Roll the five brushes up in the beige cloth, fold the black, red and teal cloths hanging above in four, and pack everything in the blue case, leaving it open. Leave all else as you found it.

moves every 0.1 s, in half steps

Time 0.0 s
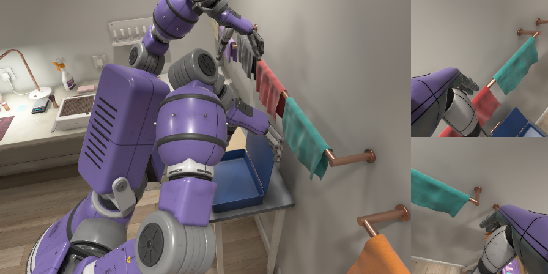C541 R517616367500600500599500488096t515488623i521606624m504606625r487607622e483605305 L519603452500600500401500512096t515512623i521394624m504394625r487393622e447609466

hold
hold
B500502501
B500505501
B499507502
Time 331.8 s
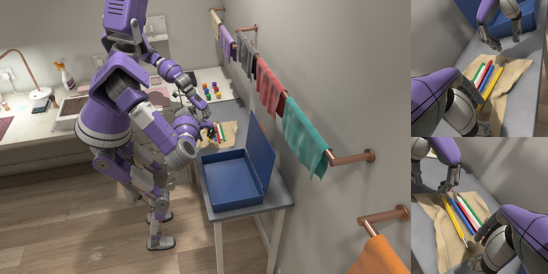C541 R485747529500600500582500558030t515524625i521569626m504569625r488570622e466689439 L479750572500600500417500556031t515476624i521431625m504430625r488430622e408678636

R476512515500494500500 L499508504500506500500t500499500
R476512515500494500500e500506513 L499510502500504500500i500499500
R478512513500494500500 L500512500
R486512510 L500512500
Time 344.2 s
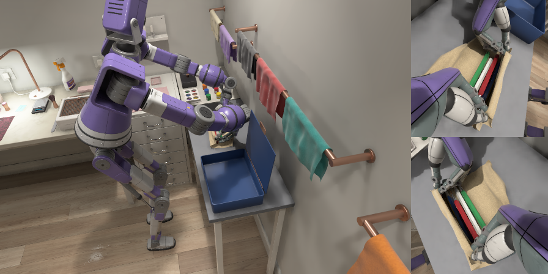C541 R502753535418556487538570560000t514538626i521549625m504550626r487547621e485680477 L494753575418556486450442564000t515460625i522448626m504452626r488453622e457683605

hold
hold
hold
hold
hold
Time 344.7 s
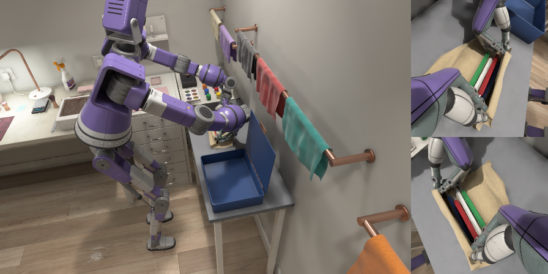C541 R502753535418556487538570560000t514538626i521549625m504550626r487547621e485680477 L494753575418556486450442564000t515460625i522448626m504452626r488453622e457683605

hold
hold
hold
hold
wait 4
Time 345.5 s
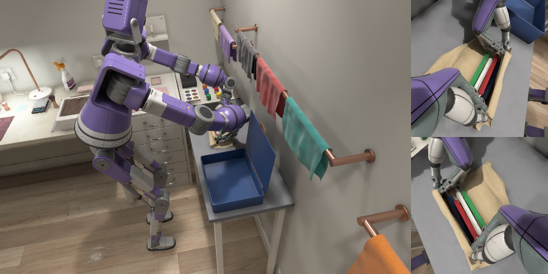C541 R502753535418556487538570560000t514538626i521549625m504550626r487547621e485680477 L494753575418556486450442564000t515460625i522448626m504452626r488453622e457683605

hold
hold
hold
hold
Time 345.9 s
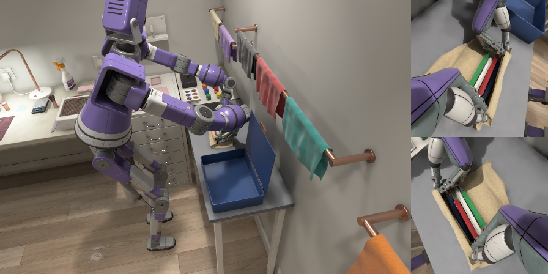C541 R502753535418556487538570560000t514538626i521549625m504550626r487547621e485680477 L494753575418556486450442564000t515460625i522448626m504452626r488453622e457683605

hold
hold
hold
hold
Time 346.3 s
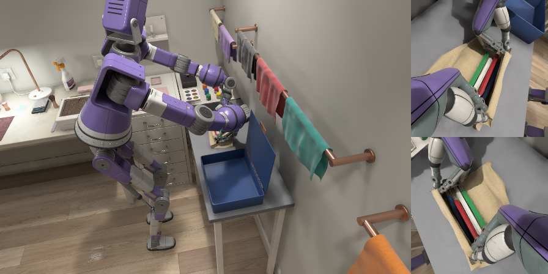C541 R502753535418556487538570560000t514538626i521549625m504550626r487547621e485680477 L494753575418556486450442564000t515460625i522448626m504452626r488453622e457683605

hold
hold
hold
hold
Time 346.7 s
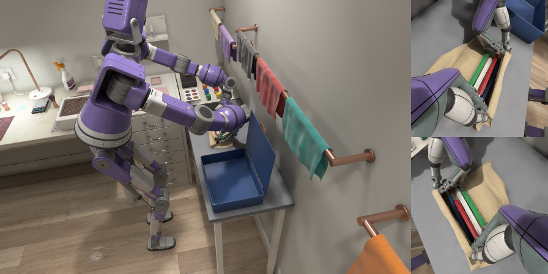C541 R502753535418556487538570560000t514538626i521549625m504550626r487547621e485680477 L494753575418556486450442564000t515460625i522448626m504452626r488453622e457683605

hold
R503502499 L504500501
R504504499t502509497i499498499m500501499r499504501 L506502502t501493497i499504499m500499499r499496500
R504502499t501496499i500513502m500512500r499512501 Lt500506499i499492500m500487500r499486501
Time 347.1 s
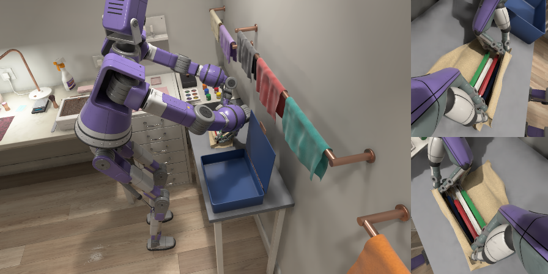C541 R502753535418556487538570560000t514538626i521549625m504551625r487548622e485680478 L495753575418556486450442564000t515460625i522448626m503451626r488452622e457683604

Rt501485499i500520501m500519500r499521500 Lt500517500i499482500m500482500r499474502
Rt501483499i500521501m500514500r500516500 Lt500519500i499481499m501480500r500483500
Ri500516499m500514501r501510499 Lr500488499
Rt500495500i500507499m500515502r501507500 Lm500492500r500491499
